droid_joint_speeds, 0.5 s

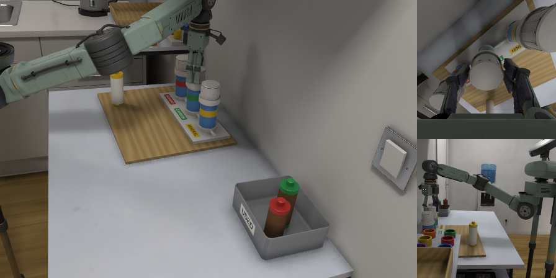R joints 34 113 -85 69 -70 102 71, 813 34 169, 0 0 -100, -54 -84 0, 68. Torso joints 612. Base. Camera 424 -1065 652, 32 78 -53, 94 -33 8

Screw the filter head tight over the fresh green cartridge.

[-0.01, -0.11, 0.15, 0.00, -0.15, 0.10, -2.00, 0.43, 0.000, 0.000, 0.000, 0.000]
